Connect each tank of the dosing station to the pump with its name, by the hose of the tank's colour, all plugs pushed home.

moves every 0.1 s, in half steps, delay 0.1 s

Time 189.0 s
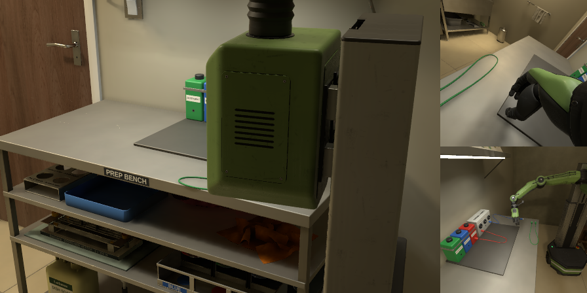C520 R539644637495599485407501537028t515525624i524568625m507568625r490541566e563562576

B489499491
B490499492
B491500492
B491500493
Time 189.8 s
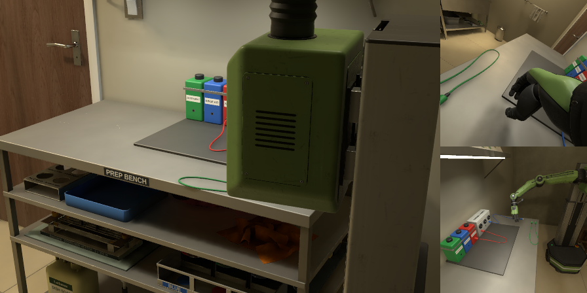C520 R552644634495599485408501540028t515525624i524568625m507568625r490541566e574562573

B495499497
B496499498
B497499499
hold
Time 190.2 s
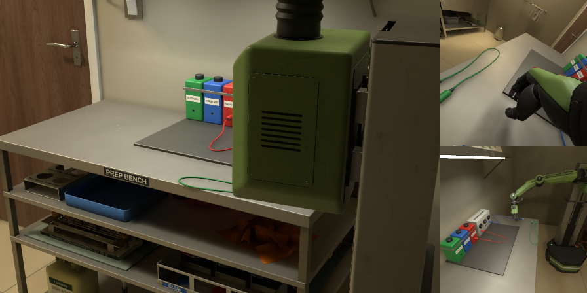C520 R555644633495599485409501541028t515525624i524568625m507568625r490541566e577562571

B499499501
hold
hold
B500500500
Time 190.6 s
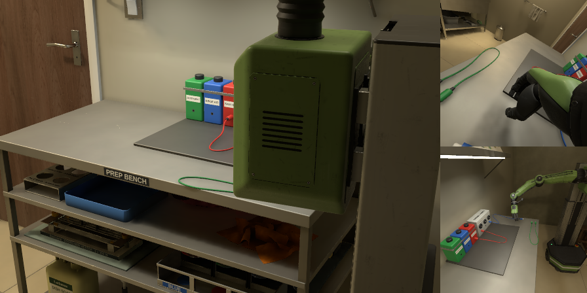C520 R556644633495599485409501541028t515525624i524568625m507568625r490541566e578562571

hold
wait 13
R500500498
R505500493502492500500
R508500489502488502500
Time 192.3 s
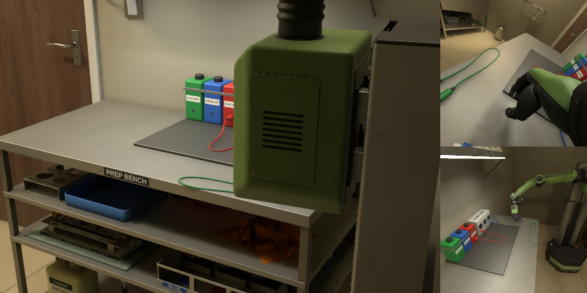C520 R556644633495599485409501540028t515525624i524568625m507568625r490541566e578562571

R506498491502490502500
hold
hold
hold
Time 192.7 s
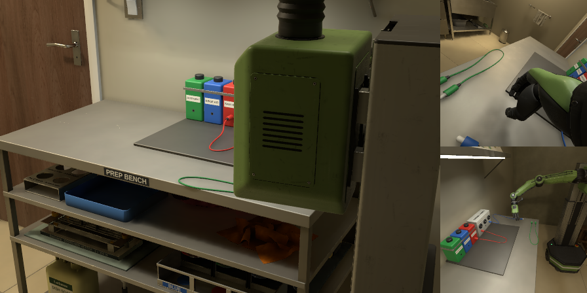C520 R557644632494599486406500535028t515525624i524568625m507568625r490541566e578562571

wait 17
R500500500499500496500
R500500500497502493500
R498500500
hold
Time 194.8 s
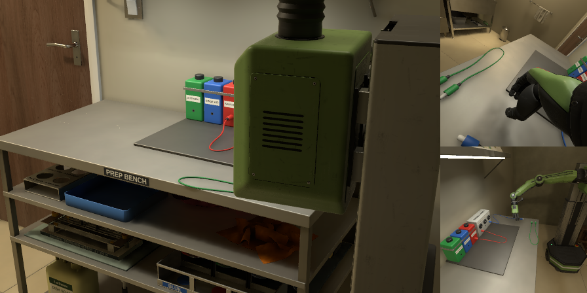C520 R557644632497599485407503536028t515525624i524568625m507568625r490541566e578561571

hold
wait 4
R502498500
hold
hold
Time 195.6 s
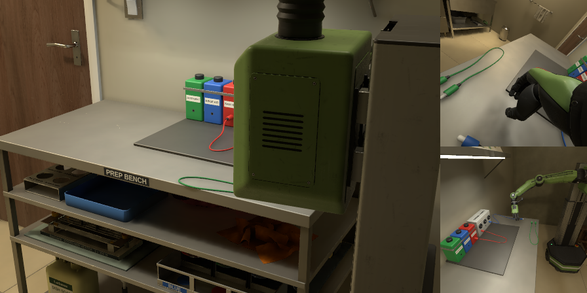C520 R557644632497599485407503536028t515525624i524568625m507568625r490541566e577561571

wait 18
R500494500
R500482500e500482500
R500466500e500466500
R498458498e500456500
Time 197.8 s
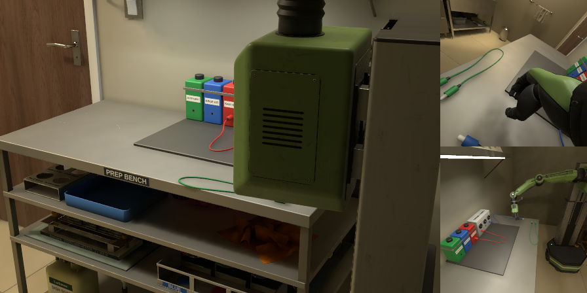C520 R557642632497599485407503536028t515525624i524568625m507568625r490541566e577560571

R499464496e502462500
R500478498e502476500
hold
hold
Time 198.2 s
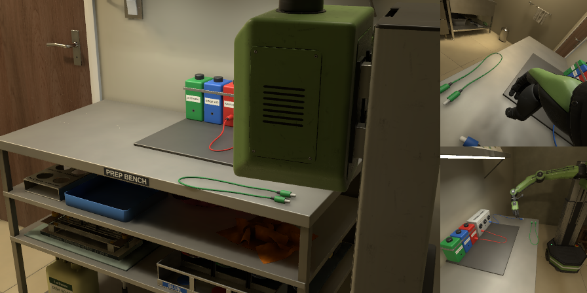C520 R557635632497599485407503536028t515525624i524568625m507568625r490541566e578552571

hold
hold
R502500498
R519504495500502500500
R542510493500506500500
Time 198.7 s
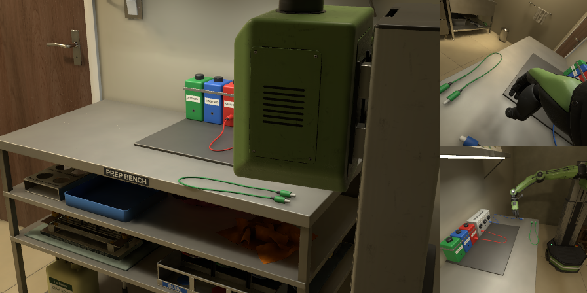C520 R558636632497599485407503536028t515525624i524568625m507568625r490541566e578553571

R563514488500510500500
R571518485500512500500
R568524481502510500500
R560526479502510500500
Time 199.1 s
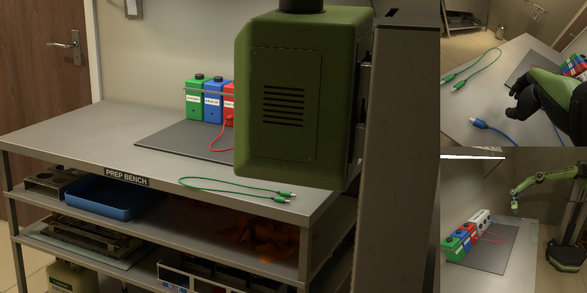C520 R569639630496599485409503541028t515525624i524568625m507568625r490541566e582556568

R546524481502508500500
R531522485502506500500
R515514492
hold
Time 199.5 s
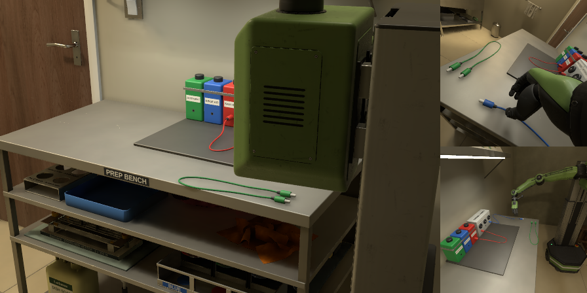C520 R579644626494599486411501547028t515525624i524568625m507568625r490541566e587561565

R500498500
R500498500500500500500
R499502496
R487512480496494501500
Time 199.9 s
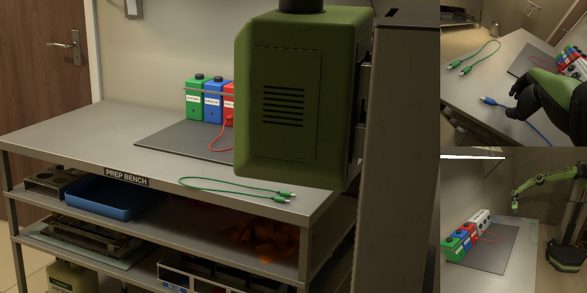C520 R580644626495599487412501547028t515525624i524568625m507568625r490541566e587561564

R477524464493490503500
R473538457495490503500
R475548457498492502500
R484546471502498498500
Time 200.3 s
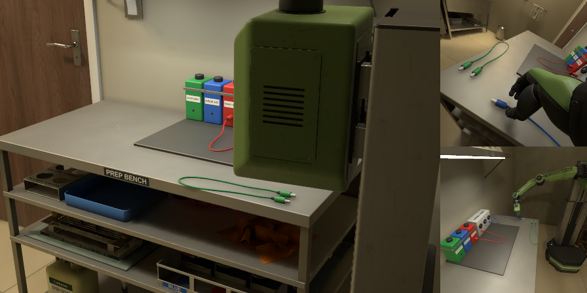C520 R575651618494598483409501541028t515525624i524568625m507568625r490541566e588562563

R494536485507504497500
R499522496
hold
hold
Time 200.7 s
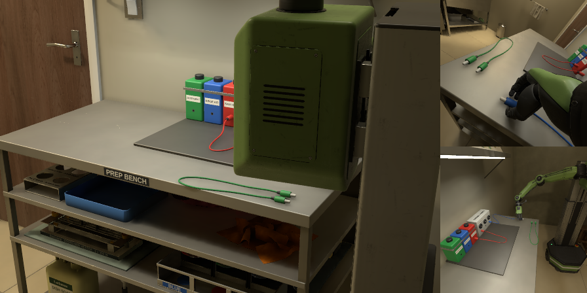C520 R574657615495599486409501542027t515525624i524568625m507567624r490541566e590563561

hold
Rt500504500i500496500m500498502
Rt500505500i500495500m500498501
Rt500505500i500495500m500497501
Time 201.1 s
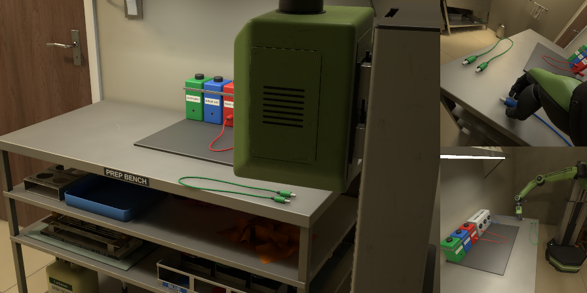C520 R574657616494599486409501542024t515527624i524566625m507566624r490541566e590564562

Rt500504500i500495500m499496501
Rt500504500i500495500
Rt500504500i500495500m500497501
Rt500499500i500499500m500496501
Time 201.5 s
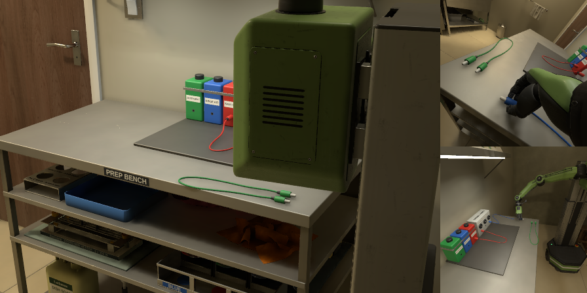C520 R574657616494599486409501542015t515532625i524561626m506562625r490541566e590564562

Rt500499500
Rt500503499i499497499m500501500
Rt501516496i499492498m500497499r500500498
Rt503527490i498487495m499492496r500500497
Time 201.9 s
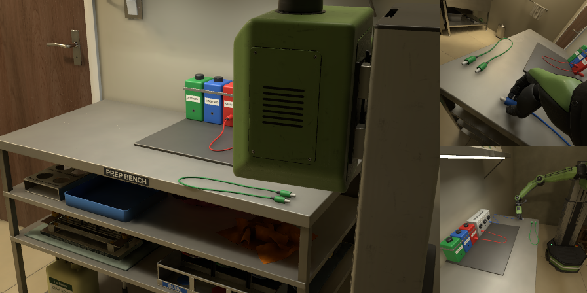C520 R574657616494599486409501542014t515531625i524560626m506561624r490541566e590564562

Rt504532486i497483493m499487494
Rr500500497
Rt504530487r500500497
hold
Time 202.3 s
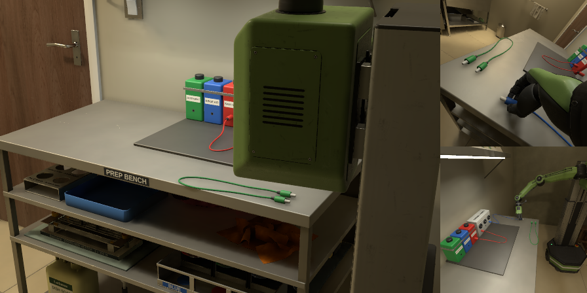C520 R574657616494599486409501542011t515534624i524559626m506561624r490541563e590564562

Rr500500497
hold
R502496498498500500500
R502474500491496503500r500501497
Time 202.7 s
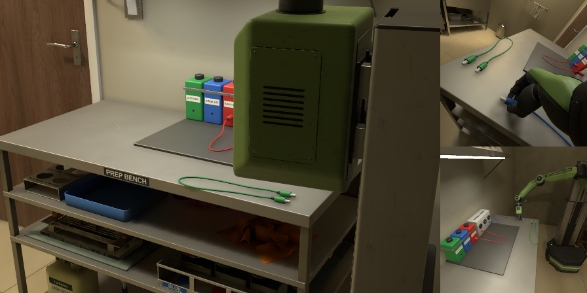C520 R574657616495599486409501542011t515534624i524559626m506561624r490541559e590564562

R495450507487494506500t504527489i497485494m499489496
R465446531489506506500t503521492i498487495m499492497
R432458556493524505500r500501499
R411470573499536506500
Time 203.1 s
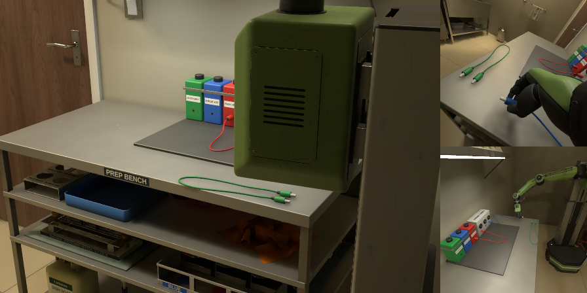C520 R569648620491597479410501544011t514534624i524559626m506561625r490542557e588561564

R404474578503542507500m500491496r500501499
R402472577504548511500t504524491i496486495m500490496
R401470573504550515500t505527489i496485494m499488495
R406476566505552517500t505530487i496483493m499487494
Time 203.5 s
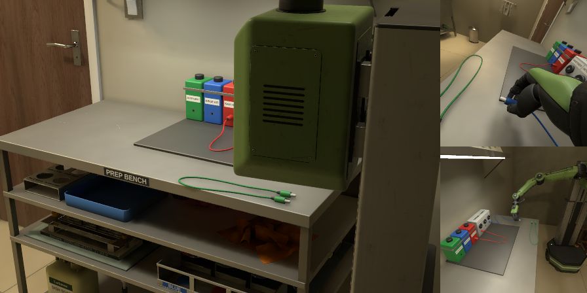C520 R549642636479596484429496570011t515534624i524559626m507561625r490543556e581558568

R414486557505552519500
R422494546507554519500
R429498537509554522500
R437500524509554522500
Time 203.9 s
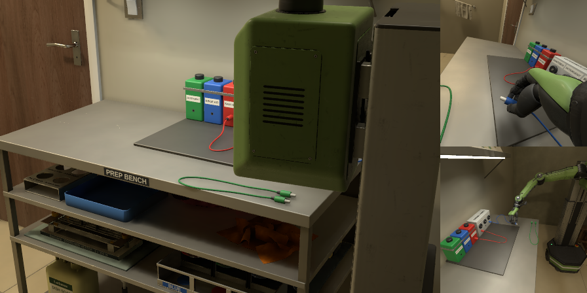C520 R530639648463593499461485591011t515534624i523559626m506560624r490543556e578558570

R445502513509554520500
R450502506507554517500
R456502497507554517500
R462502486505554517500
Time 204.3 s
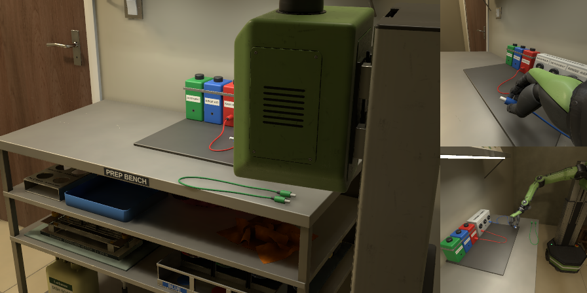C520 R519639651454586521502478597011t515534624i523559626m506560624r490543556e579563568

R467500478503556517500
R470502471500556514500
R474502463496556512500t504527489i497484494m499489495
R476504458490556509500t504528488i497483493
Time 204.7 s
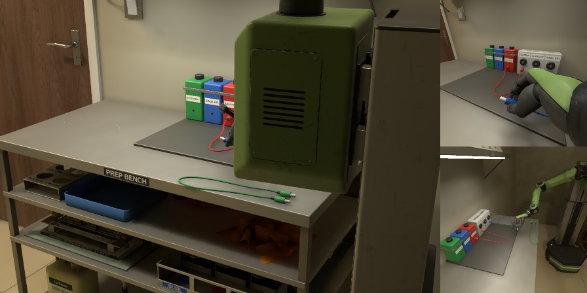C520 R512640646456580541543479588011t515534624i523559626m506560624r490543556e577576564

R480504450487554508500t504526489i498485494m499490495
R483504445483554505500t505529488i498483493m499489495
R486504439479554505500t505530487m500488494
R486506437477550502500
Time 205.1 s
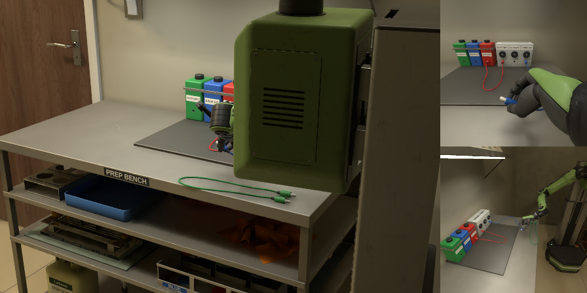C520 R508641636470583548575489565011t515534624i524559626m506560624r490543556e568591559

R490504440478544500500i496483493
R492502448480536499500
R495500459484526497500
R498500477490514498500t504527489i497484494m498489495
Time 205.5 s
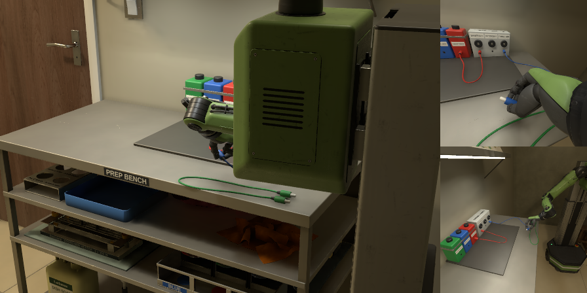C520 R506641624484589542591497541011t515534624i524559626m507560624r490543556e555600556

R499500492t504521492i498487495m498492497
hold
hold
hold
